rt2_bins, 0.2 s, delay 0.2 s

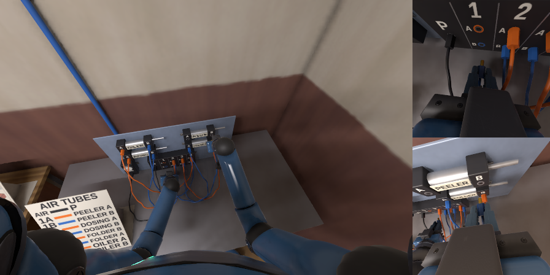R 592 -11 1061, 62 17 -77, 26 -97 0, 16. L 518 251 822, 58 32 -75, 25 -94 -21, 16. Base. Camera 106 3 1722, 62 3 -78, 4 -100 0

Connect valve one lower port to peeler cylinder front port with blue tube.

0 138 129 128 128 128 129 254 137 133 128 128 128 128 254 128 128 128
